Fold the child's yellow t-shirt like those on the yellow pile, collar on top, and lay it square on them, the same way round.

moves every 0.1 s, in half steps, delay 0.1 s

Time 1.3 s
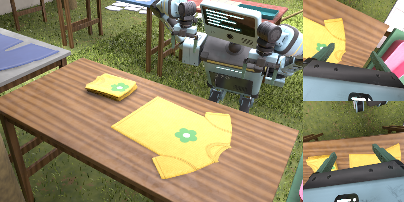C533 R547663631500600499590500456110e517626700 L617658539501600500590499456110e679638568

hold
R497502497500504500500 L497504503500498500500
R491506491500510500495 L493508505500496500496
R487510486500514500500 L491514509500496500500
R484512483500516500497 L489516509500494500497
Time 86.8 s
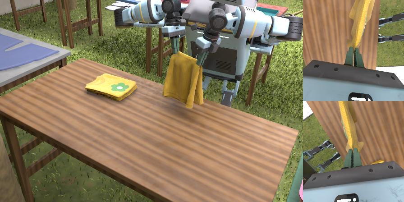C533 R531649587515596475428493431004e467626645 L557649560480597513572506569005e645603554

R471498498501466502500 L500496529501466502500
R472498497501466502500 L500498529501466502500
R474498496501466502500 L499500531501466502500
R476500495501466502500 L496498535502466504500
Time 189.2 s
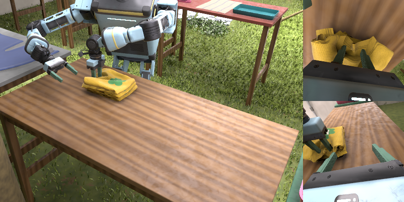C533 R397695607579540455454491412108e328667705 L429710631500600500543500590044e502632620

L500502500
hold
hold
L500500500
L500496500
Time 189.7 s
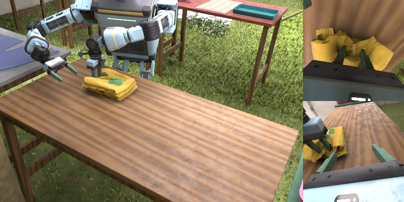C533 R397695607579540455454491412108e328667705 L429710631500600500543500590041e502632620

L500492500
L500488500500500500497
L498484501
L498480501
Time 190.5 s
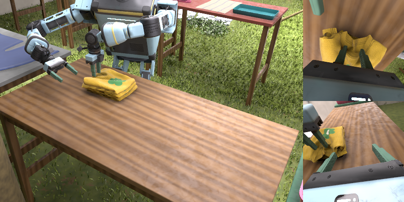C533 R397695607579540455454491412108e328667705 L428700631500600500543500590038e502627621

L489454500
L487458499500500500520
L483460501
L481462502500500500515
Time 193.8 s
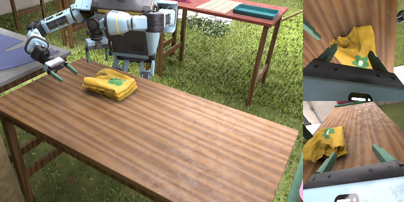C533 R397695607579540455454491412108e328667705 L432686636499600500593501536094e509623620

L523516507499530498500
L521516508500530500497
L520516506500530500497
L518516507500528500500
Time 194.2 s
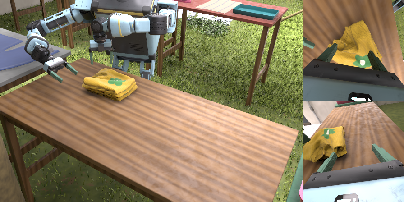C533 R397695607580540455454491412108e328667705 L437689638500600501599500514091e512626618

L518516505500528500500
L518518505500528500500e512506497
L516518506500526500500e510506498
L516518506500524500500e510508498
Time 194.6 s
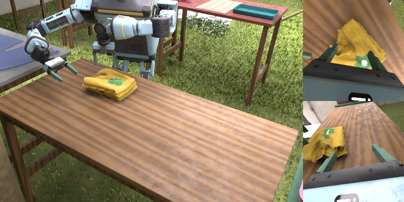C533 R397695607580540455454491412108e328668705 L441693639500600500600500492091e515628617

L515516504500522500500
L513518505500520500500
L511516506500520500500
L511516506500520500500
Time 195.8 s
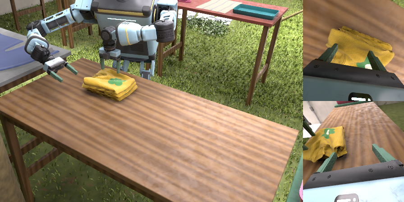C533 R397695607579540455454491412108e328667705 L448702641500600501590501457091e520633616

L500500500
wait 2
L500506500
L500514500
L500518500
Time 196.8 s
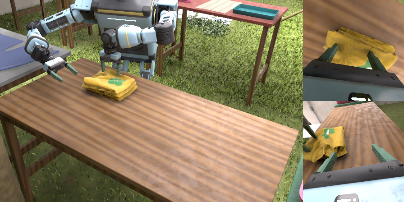C533 R397695607579540455454491412108e328667705 L448707641500600501590501457091e519636616

L500506500
hold
L500502500
L500502500
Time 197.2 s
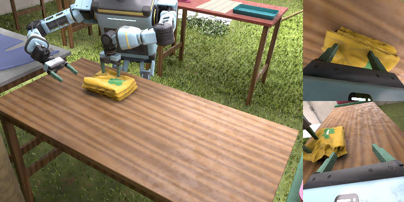C533 R397695607579540455454491412108e328667705 L448708641500600501590501457091e519636616

hold
L500504500
hold
L501500502
L502500504
L502502505
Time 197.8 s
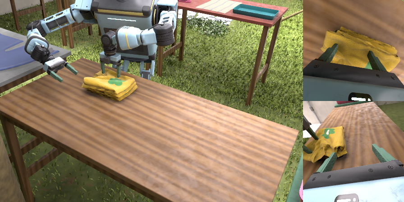C533 R397695607579540455454491412108e328667705 L448708642500600501590501457091e519636616

L502502505
L502502505
L502502505
L502502505
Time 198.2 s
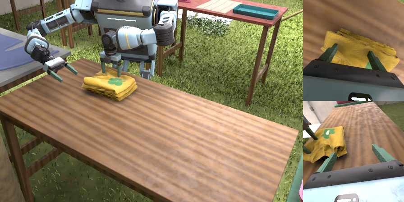C533 R397695607579540455454491412108e328667705 L448708643500600501590501457091e519637616

L502502505
L502502505
L502502505
L502502505
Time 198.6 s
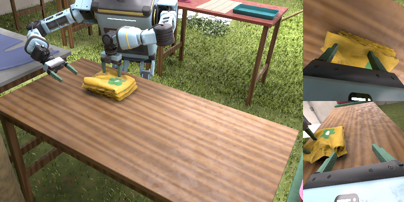C533 R397695607579540455454491412108e328667705 L449709644500600500590501457091e519637616

L502502505
L502500505
L504502505
hold
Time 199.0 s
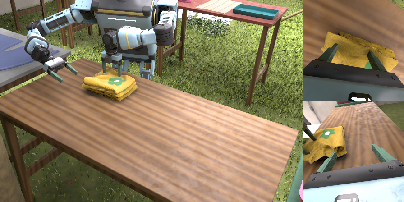C533 R397695607579540455454491412108e328667705 L449709645500600500590501457091e520637616

L501502502
hold
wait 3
L500496500
L500492500499500498500
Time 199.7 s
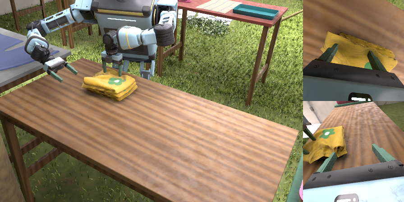C533 R397695607579540455454491412108e328667705 L449708645500600501590501457091e520637616

L500490500
L500490500
L500486500
L499484498
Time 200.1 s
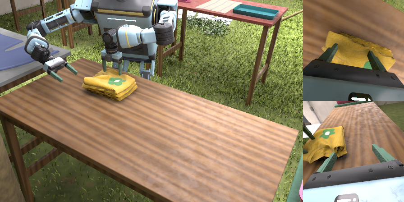C533 R397695607579540455454491412108e328667705 L450706645500600500590500457091e519635616

L499482498
L498478495500500500497
L494474487
L488470477
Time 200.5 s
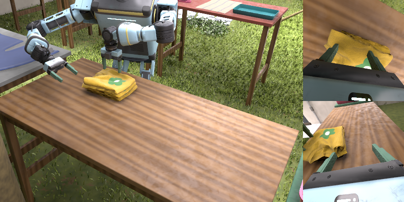C533 R397695607579540455454491412108e328667705 L449701644500600500590500457088e520633616

L481470467
L478472460
L477478453
L477486453500500500496
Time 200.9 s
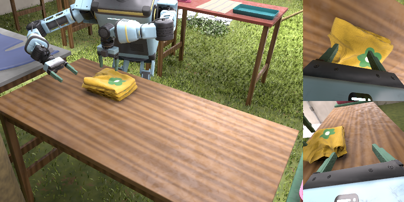C533 R397695607579540455454491412108e328667705 L444695635500600500590500457088e519630617

L476494451
L474498450500500500496
L473500449
L474500450
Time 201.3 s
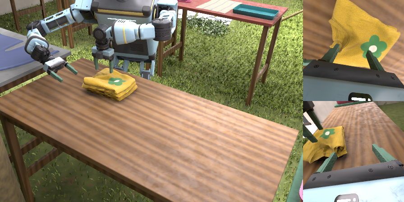C533 R397695607579540455454491412108e328667705 L439695625501600501590500457082e515631617

L477500453
L479500457
L484502463
L486504469498500501497e482494504
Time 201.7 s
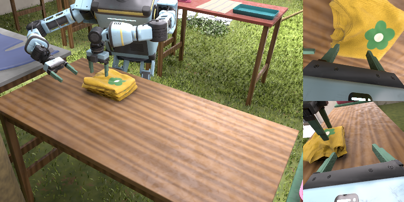C533 R397695607579540455454491412108e328667705 L434695615501600501590500457082e511633618

L489506474e484498503
L490506478
L492510482500500500500
L494510485
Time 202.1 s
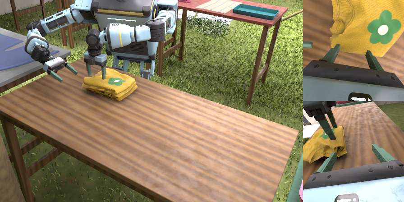C533 R397695607579540455454491412108e328667705 L432696610500600500590500457079e508633618

L495510489
L496508491
L498504495
hold
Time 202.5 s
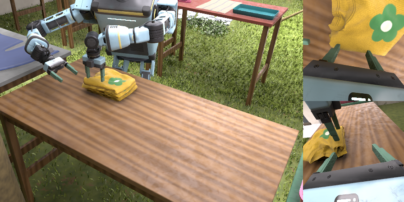C533 R397695607579540455454491412108e328667705 L431698608501600500590500457079e507634619

hold
L500502500
L498510501
L498522501
L499526503
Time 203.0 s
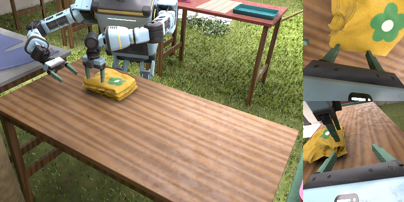C533 R397695607579540455454491412108e328667705 L430700608500600500590500457079e506636619

L501526502
L501526502
L501526502
L499526503
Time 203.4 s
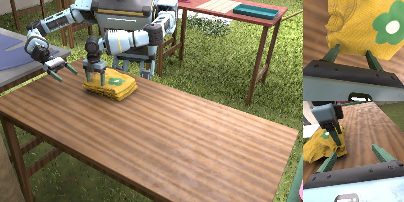C533 R397695607579540455454491412108e328667705 L431706609500600500590500457079e506639619

L498526501
L500526500
L501524502
hold
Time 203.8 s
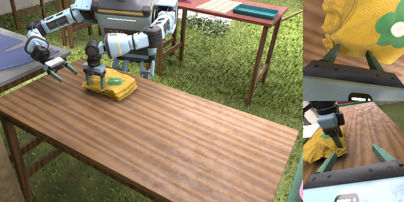C533 R397695607579540455454491412108e328667705 L430710609500600500590500457079e506641619

L501512502
L501510502
hold
hold
L501510502
L501508502
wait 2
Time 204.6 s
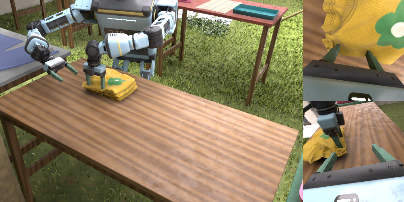C533 R397695607579540455454491412108e328667705 L430709609500600500590500457079e506641619

hold
hold
L500510500
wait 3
L500500500
L501498502
L501496502
L502490499
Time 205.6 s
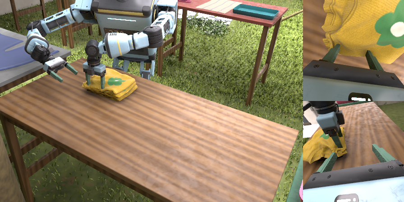C533 R397695607579540455454491412108e328667705 L430709609500600500590500457079e506640619

L500482500
L500478500
L501476502
L503476503
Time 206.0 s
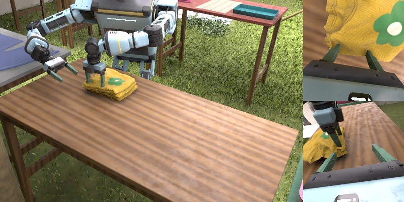C533 R397695607579540455454491412108e328667705 L430705609500600500590500457079e506638619

L505476507
L507476510
L508478514
L508480514
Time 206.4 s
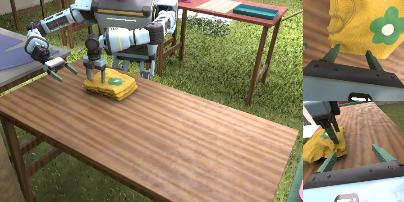C533 R397695607579540455454491412108e328667705 L432700611500600500590500457079e508635618

L508484512
L506488508
L503494503
hold
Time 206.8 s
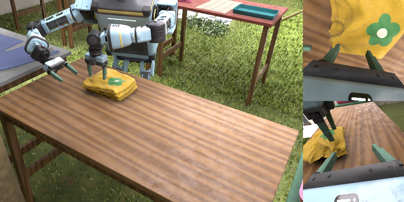C533 R397695607579540455454491412108e328667705 L433697613500600500590500457079e510633618

L500500500
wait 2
L503502503
L505504507500500500496
L509508509
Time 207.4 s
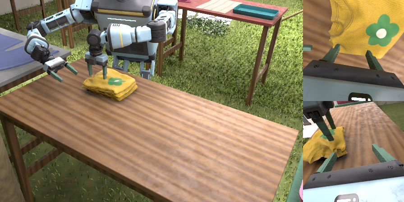C533 R397695607580540455454491412108e328667705 L434697614500600500590500457079e510634618

L511508510500500500496
L514510511
L515510513
L513510514
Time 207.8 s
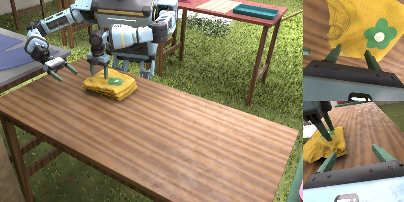C533 R397695607580540455454491412108e328667705 L436699616500600500590500457072e513634617

L512510512500498500496
L509508511
L508506508500500500500
hold
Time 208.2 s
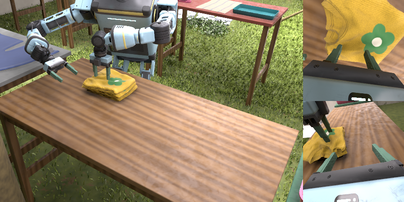C533 R397695607579540455454491412108e328667705 L439700619500600500590500457068e515635617

hold
hold
L500504500
L502514499
L504520498
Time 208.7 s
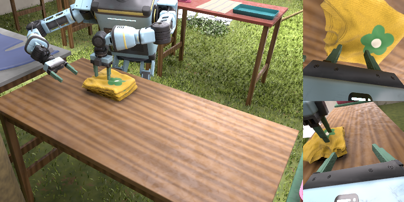C533 R397695607579540455454491412108e328667705 L439701619500600500590500457068e515636617

L503522497
L501522497
L502522499
L504520498
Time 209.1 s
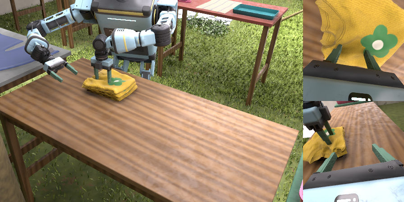C533 R397695607579540455454491412108e328667705 L439706618500600500590500457068e516638617

L504520498
L501518497
L499512498
hold
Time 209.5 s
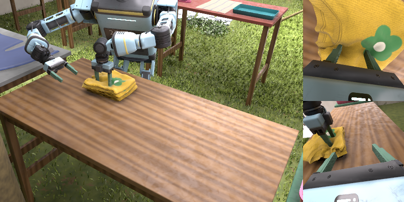C533 R397695607579540455454491412108e328667705 L440709618500600500590500457068e516640617

L502506499
L502504499
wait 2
L504504498
hold
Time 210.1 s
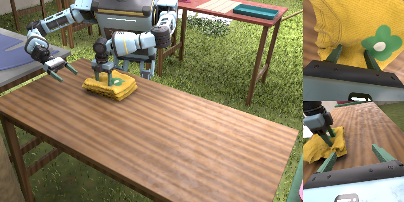C533 R397695607579540455454491412108e328667705 L440709618500600500590499457068e516640617

L505504498
L505504498
L505506498
hold
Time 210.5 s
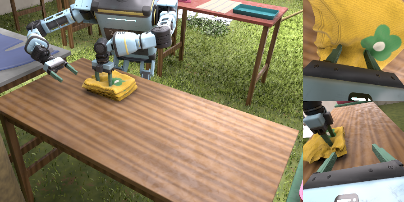C533 R397695607580540455454491412108e328667705 L441709618500600500590500457068e517640616

L504504498
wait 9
L502498499
L502496499
L502494499
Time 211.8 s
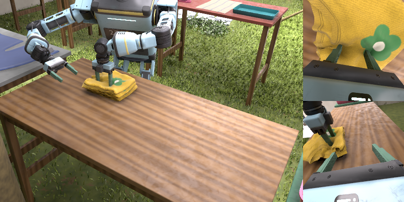C533 R397695607579540455454491412108e328667705 L441709618500600500590500457068e517640616

L502490499
L500486500
L498482501500502500500
L499480503
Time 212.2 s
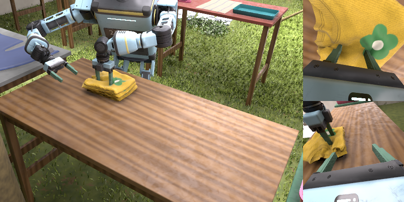C533 R397695607579540455454491412108e328667705 L441707617500600500590500457068e517638616

L502480504
L504478509
L505474515
L508474523
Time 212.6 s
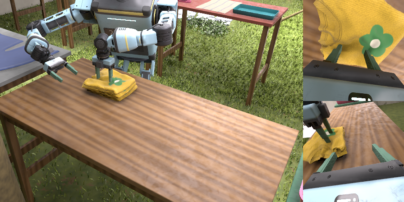C533 R397695607579540455454491412108e328667705 L442702619500600500590500456068e518635616

L509476529
L509484531
L510490528
L510496528
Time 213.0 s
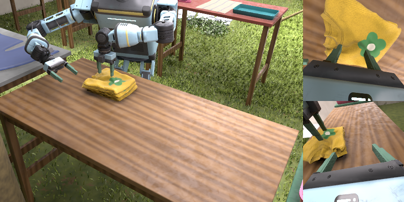C533 R397695607580540455454491412108e328667705 L444697625500600500590500457068e520633616

L510500528
L510504526
L509506525
L509508525
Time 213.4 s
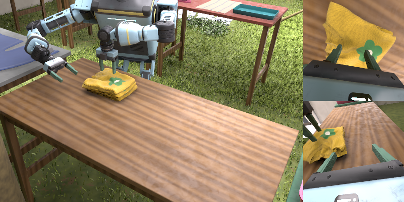C533 R397695607580540455454491412108e328667705 L446697631500600500590500457068e521633616

L508508523
L506508519
L506508515
L504504509
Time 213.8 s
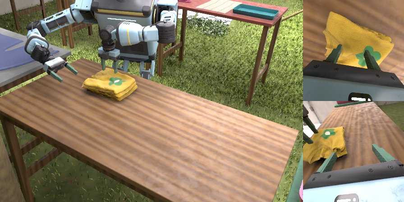C533 R397695607580540455454491412108e328667705 L447699635500600500590500457068e522634616

hold
hold
L500502500
L500512500
L500522500
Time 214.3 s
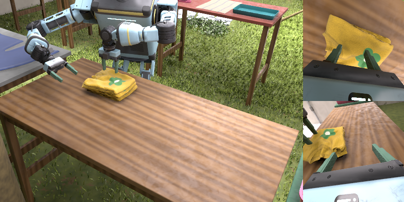C533 R397695607579540455454491412108e328667705 L448700636500600500590500457068e522635616

L500526500
L500526500
L500526500
L500526500
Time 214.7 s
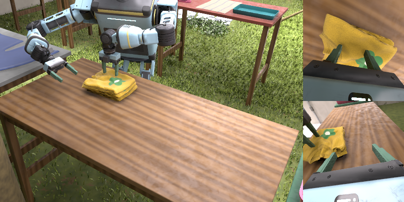C533 R397695607579540455454491412108e328667705 L448705636500600500590500457068e521638616

L500526500
L499526498
L500520500
hold
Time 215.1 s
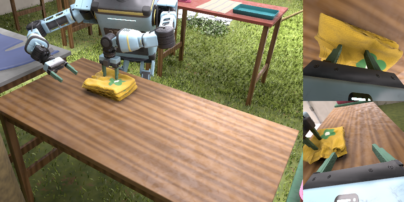C533 R397695607579540455454491412108e328667705 L448710636500600500590500456068e521640616

L500512500
L500510500
L500508500
hold
hold
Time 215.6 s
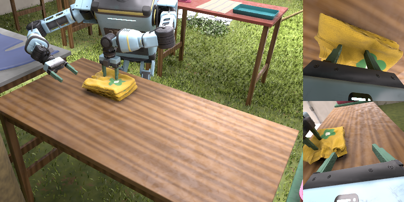C533 R397695607579540455454491412108e328667705 L448710636500600500590500456068e521640616

L500508500
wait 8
L500500500
hold
L500498500
L500494500
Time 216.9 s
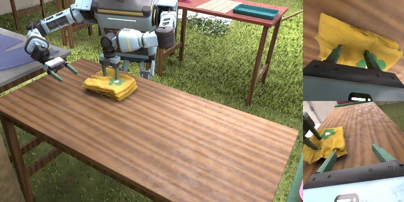C533 R397695607579540455454491412108e328667705 L448709636500600500590500456068e521640616

L500488500501498502500
L500484500
L500478500
L500476500500500500504
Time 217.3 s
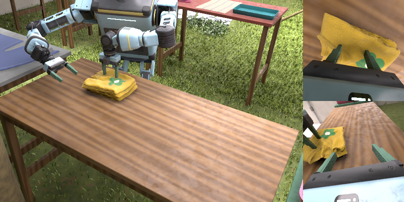C533 R397695607579540455454491412108e328667705 L448706636500600500590500457068e522638616

L500472500
L500468500500500500505
L502464499
L503462501500500500506
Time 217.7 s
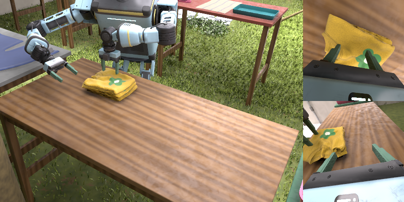C533 R397695607579540455454491412108e328667705 L448699636499600500590500457076e522634616

L503458501
L503454503502500499505
L505450502
L506448499500500500505
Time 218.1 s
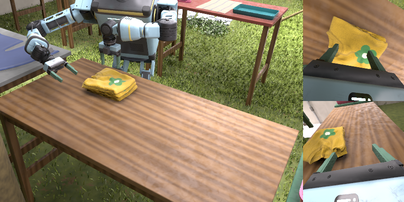C533 R397695607579540455454491412108e328667705 L449689636500600501590500457087e524629616

L507446501
Re500500500 L508444503500500500505e507464506
L507442501e508460508
L507440501500500500504
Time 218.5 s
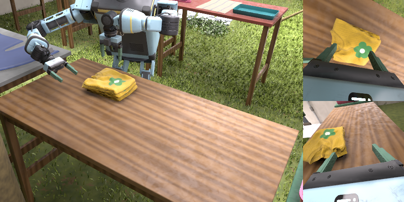C533 R397695607580540455454491412108e328667705 L450676637500600500590500457097e526622618

L507442501
L508444503500500500504
L508446503
L507448501502500499503
